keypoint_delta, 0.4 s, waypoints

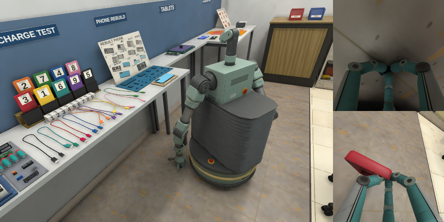R 722 1085 1406, 55 63 55, 71 0 -71, 0, tips 0 -10 146, 5 3 145, -5 3 146. L 17 1312 1099, -1 100 0, -65 0 76, 12, tips 0 14 131, 12 -7 132, -13 -7 132. Base. Camera 1310, -4 54 84, 100 8 0

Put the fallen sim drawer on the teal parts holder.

R500500500482499517517499483t500522486i474485478m527484477 L499495500510500491494500510t500498499i496502498m504502498 B500500500
